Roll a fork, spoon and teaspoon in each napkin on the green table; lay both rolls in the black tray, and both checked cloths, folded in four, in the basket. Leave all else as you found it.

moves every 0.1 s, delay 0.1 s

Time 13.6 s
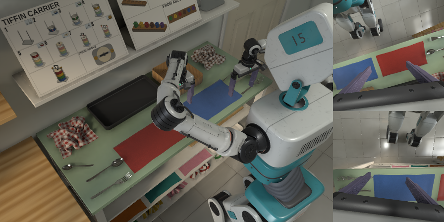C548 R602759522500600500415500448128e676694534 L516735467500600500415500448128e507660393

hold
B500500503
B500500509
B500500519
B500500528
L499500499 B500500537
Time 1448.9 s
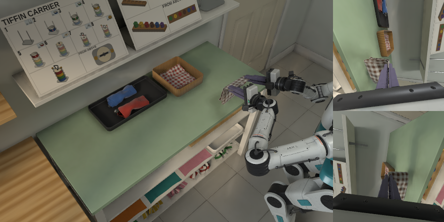C548 R608750537429535561523593473004e707771528 L585750518453535581477406527004e589725393

R483470488496500496500 L483470487495500496500
R485473489496500497500 L485473488495499496500
R488477491496500498500 L488478490496499496500
R491483493497500498500 L491484494
R494489495 L494489496499500499500
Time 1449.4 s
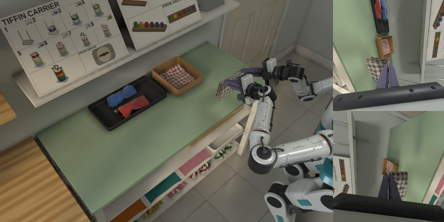C548 R600734531432545558529589466004e687760521 L577734511456545578470411534004e587711386

L497495498499500499500
R500499500
hold
hold
R500500500499500499500
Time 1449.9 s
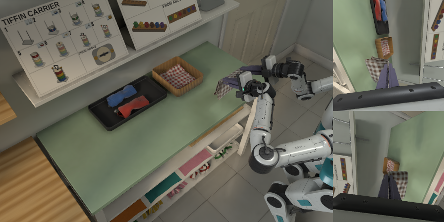C548 R598731530432546557530589465004e684758520 L575731510456546577469412535004e588709385

hold
R500500500
hold
hold
hold
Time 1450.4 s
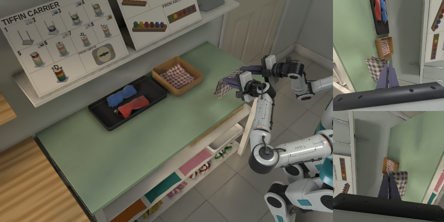C548 R598731530432547557531588464004e683757520 L575731510456546577469412535004e588709385

hold
hold
hold
hold
hold
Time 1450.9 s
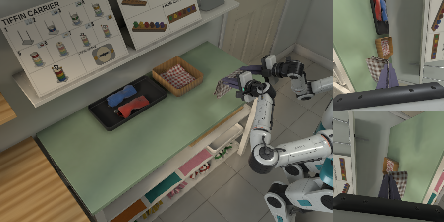C548 R598731530432547557531588464004e683757520 L575731510456546577469412535004e588709385

hold
hold
hold
hold
hold
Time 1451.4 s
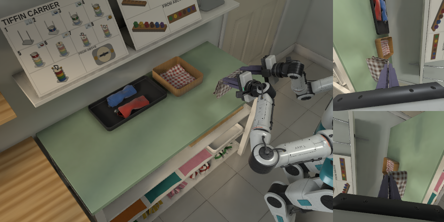C548 R598731530432547557531588464004e683757520 L575731510456546577469412535004e588709385

hold
hold
hold
hold
hold
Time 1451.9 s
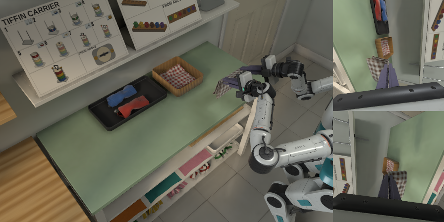C548 R598731530432547557531588464004e683757520 L575731510456546577469412535004e588709385

hold
hold
hold
hold
B505500500
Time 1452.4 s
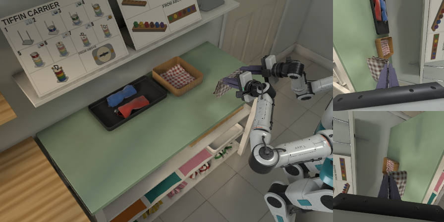C548 R598731530432547557531588464004e683757520 L575731510456546577469412535004e588709385

B516500500
B530500500
B543500500
B553500500
B558500500
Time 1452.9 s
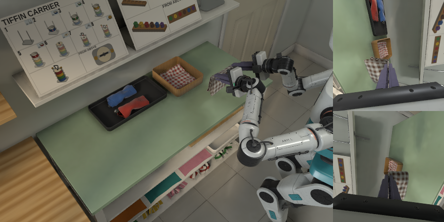C548 R587731539432547557531588464004e674757527 L564731519456546577469412535004e578709393

B560500500
B557500499
B550500499
B540500500
B528500500
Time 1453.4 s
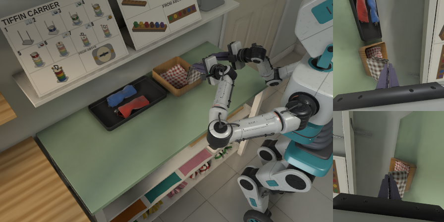C548 R563732558433547557531588464004e650757546 L540732539457546577469412536004e554709412

B514500500
hold
hold
hold
hold
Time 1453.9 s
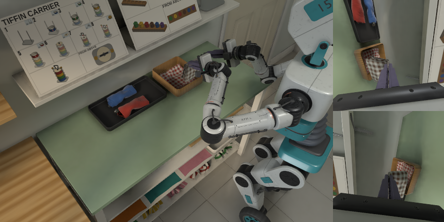C548 R559731561432547557531588464004e644757551 L536731542456546577469412535004e548709417

hold
hold
hold
hold
hold
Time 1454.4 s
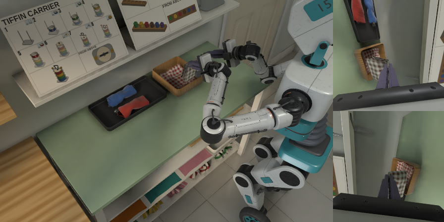C548 R559731561432547557531588464004e644757551 L536731542457546577469412535004e548709417

hold
hold
hold
hold
hold
